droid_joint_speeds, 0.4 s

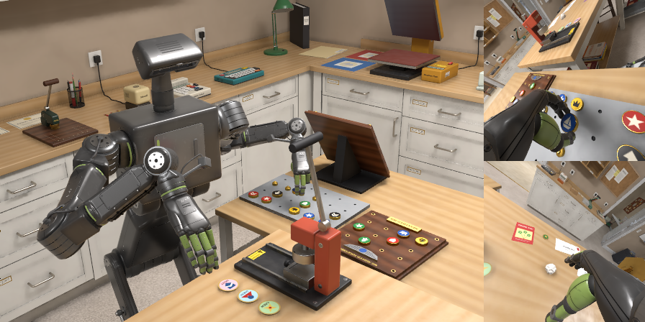R joints 71 43 -45 112 -125 103 -131, 503 -204 1115, 0 0 -100, 100 0 0, 96, tips 15 -12 123, 21 106 124, 4 106 125, -13 107 122, -28 104 102. L joints -54 16 77 112 94 -94 -77, 49 495 877, 0 0 -100, -86 51 0, 32, tips 14 -20 124, 24 -68 126, 6 -67 125, -10 -43 56, -22 -42 51. Torso joints 451. Base. Camera 1467 -763 1822, -75 53 -40, 59 80 -4

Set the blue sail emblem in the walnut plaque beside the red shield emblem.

[0.00, 0.00, 0.00, 0.00, 0.00, 0.00, 0.00, 0.00, 0.000, 0.000, 0.000, 0.000, 0.000, 0.000, 0.000, 0.000, 0.000, 0.000, 0.000, 0.000, 0.000, 0.000, 0.000, 0.39, 0.53, -0.45, 0.08, -0.25, 0.18, 0.67, 0.82, 0.000, 0.000, 0.000, 0.000, 0.000, 0.000, 0.000, 0.000, 0.000, 0.000, 0.000, 0.000, 0.000, 0.000, 0.000, 0.000, 0.000, 0.000, 0.000]
